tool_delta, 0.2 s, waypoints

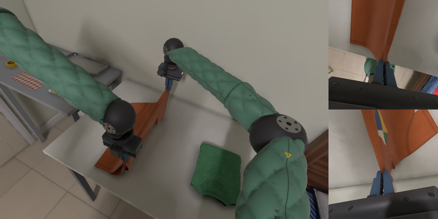R 68 535 679, 0 100 0, -93 0 36, 4. L -87 537 285, 0 100 0, 93 0 -36, 4. Base. Camera 711, 6 71 70, 100 -9 0

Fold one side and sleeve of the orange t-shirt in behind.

R500517469500500500499 L499484469500500500499 B500500500
